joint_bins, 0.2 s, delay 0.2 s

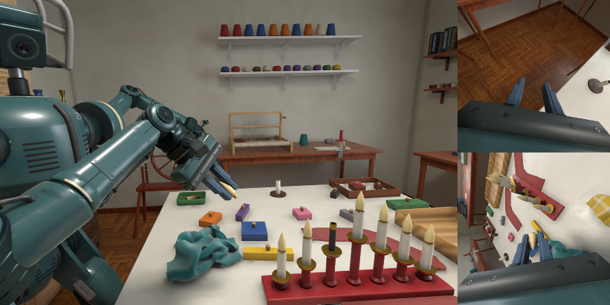R joints 72 23 -63 108 -133 86 -72, 528 -2 1020, 61 29 -74, -36 -73 -58, 17. L joints 31 117 -64 95 -114 29 66, 316 751 963, 42 57 -71, 79 -61 -2, 36. Torso joints 363. Base. Camera 619 -490 1206, -17 96 -20, 99 17 -3

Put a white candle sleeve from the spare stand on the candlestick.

128 128 128 128 128 128 128 33 128 128 128 128 128 128 128 84 128 128 128 107
